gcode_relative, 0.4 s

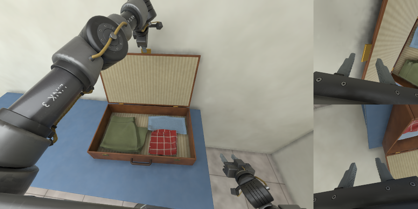R 398 -340 207, 82 2 -57, -2 100 0, 48. L 842 135 572, 59 1 -81, -81 -2 -59, 53. Base. Head 5 48. Camera 129 7 879, 67 6 -74, 9 -100 0

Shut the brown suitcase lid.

T1 G91 G1 X-0.8 Y0.2 Z-0.1
T2 G91 G1 X3.5 Y-0.3 Z-9.2 A0.0 B-0.5 C0.0 S52.9
